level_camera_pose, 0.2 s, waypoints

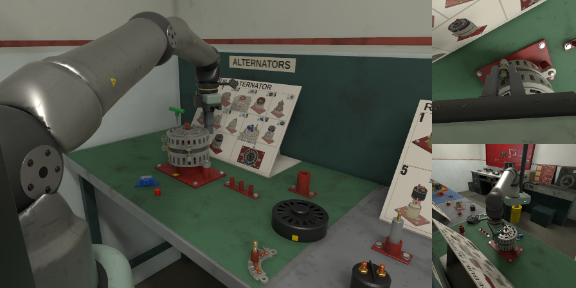R -27 277 961, 0 100 0, 39 0 -92, 15. Base. Camera 404, 0 32 95, 100 1 0
R493569490500600500539500408015 B500500500

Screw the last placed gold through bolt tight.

R493569491500600500577500436016
